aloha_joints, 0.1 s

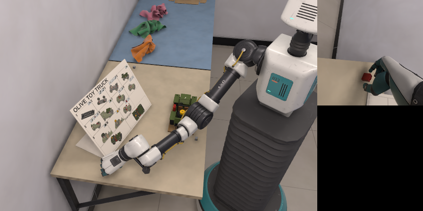R joints 46 9 47 -27 -54 3, 656 -426 806, -8 -52 -85, 99 -15 0, 23, tips 15 21 125, 15 73 125, 6 43 74, -10 40 66, -21 39 60. Torso joints 311. Base. Camera 1028 201 1877, -53 -48 -70, -66 75 -1
[0.798, 0.156, 0.828, -0.471, -0.948, 0.050, 0.24, 0.015, 0.021, 0.125, 0.015, 0.073, 0.125, 0.006, 0.043, 0.074, -0.010, 0.040, 0.066, -0.021, 0.039, 0.060, 0.311, 0.000, 0.000, 0.000]

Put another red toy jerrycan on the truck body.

[0.798, 0.156, 0.829, -0.470, -0.948, 0.050, 0.15, 0.015, 0.027, 0.125, 0.015, 0.068, 0.125, 0.006, 0.043, 0.074, -0.010, 0.041, 0.065, -0.021, 0.039, 0.060, 0.311, 0.000, 0.000, 0.000]
